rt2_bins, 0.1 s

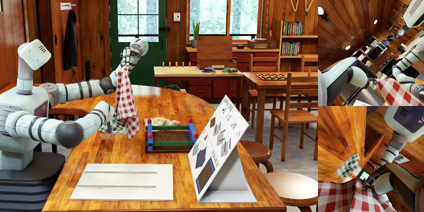R 441 79 1142, 56 79 -26, -82 57 0, 8, tips 13 29 105, 18 50 106, 3 50 105. L 497 70 1369, -13 -69 -71, 12 70 -71, 0, tips 9 -35 104, 17 -40 104, 1 -42 105. Base. Camera 695 -1695 1626, -3 97 -24, 100 3 0

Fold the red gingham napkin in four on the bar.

0 128 128 128 128 128 128 255 128 129 128 128 127 128 128 127 128 128 128 128 128 128 128 255 128 128 128 128 128 128 128 128 128 128 128 128
